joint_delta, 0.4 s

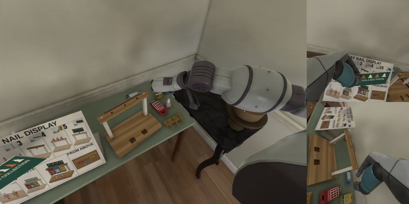R joints 33 69 -32 135 44 -48 -7, 565 -242 1027, 49 -14 -86, 49 86 14, 7, tips 21 38 152, 24 76 154, 8 54 92. L joints -27 40 45 137 79 -56 38, 405 393 1060, 23 -70 -68, -95 -31 1, 0, tips 22 -51 153, 25 -69 154, 9 -56 79. Torso joints 537. Base. Camera 140 -30 1511, 60 -25 -76, -38 -92 0

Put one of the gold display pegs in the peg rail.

R442607424464621748249501t500499501i499502501m500500501 L500501500500500499501500t501489496i501509497m500501500 B500500500
